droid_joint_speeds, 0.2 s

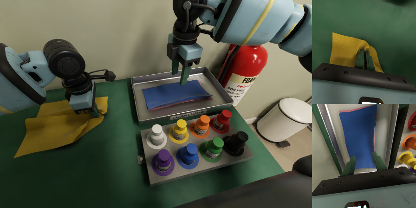R joints 131 35 -86 91 -84 98 -41, 558 -182 106, -1 0 -100, -99 -14 1, 50. L joints 119 29 -85 95 86 -93 -25, 538 119 17, 0 1 -100, -100 2 0, 4. Torso joints 299. Base. Head -14 50. Camera 221 -18 395, 62 -15 -77, -24 -97 0

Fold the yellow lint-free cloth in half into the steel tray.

[0.00, 0.00, 0.00, 0.00, 0.00, 0.00, 0.00, 0.55, 0.00, 0.00, 0.00, 0.00, 0.00, 0.00, 0.00, 0.84, 0.000, 0.000, 0.000, 0.00, 0.00, 0.00]
